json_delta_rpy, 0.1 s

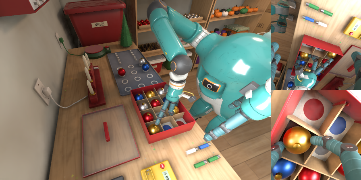R 409 73 54, 8 12 -99, 81 57 13, 102, tips 0 -67 145, 12 -1 139, -12 107 125. L 370 252 221, 9 -24 -97, 95 33 1, 126, tips 0 75 145, 12 -74 147, -12 -74 147. Base. Camera 654 364 534, -20 -70 -69, -95 30 -4

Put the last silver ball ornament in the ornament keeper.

{"right": {"position": {"x": -0.1, "y": 0.0, "z": 2.3}, "grip": 0.82}}
